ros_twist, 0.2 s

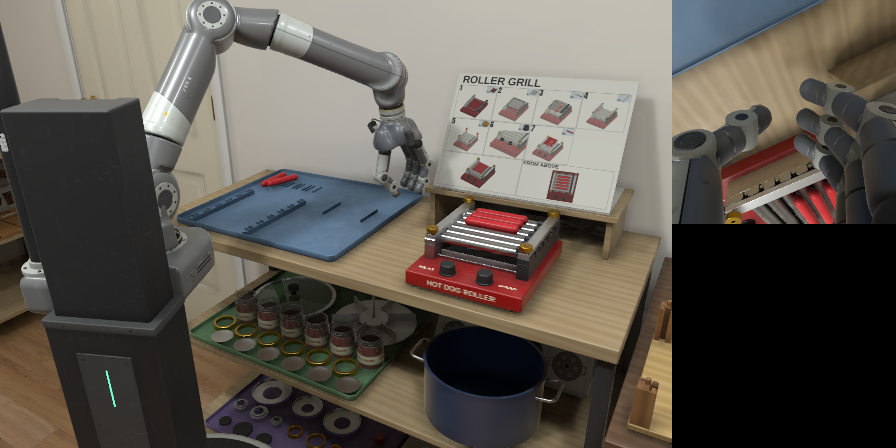R 431 -488 137, 11 -13 -99, 65 -74 17, 23, tips 0 -24 176, 30 23 178, 0 22 178, -30 23 178. Base. Camera -938 -619 620, 90 20 -39, 20 -98 -5

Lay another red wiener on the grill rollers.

twist: {linear: {x: 0.173, y: 0.212, z: -0.034}, angular: {x: 0.06, y: 0.06, z: -0.55}}
gripper: {position: 0.023}
thumb: {thumb_x: 0.000, thumb_y: 0.000, thumb_z: 0.000}
index: {index_x: 0.000, index_y: 0.000, index_z: 0.000}
middle: {middle_x: 0.000, middle_y: 0.000, middle_z: 0.000}
ring: {ring_x: 0.000, ring_y: 0.000, ring_z: 0.000}
cmd_vel: {linear: {x: 0.000, y: 0.000}, angular: {z: 0.00}}
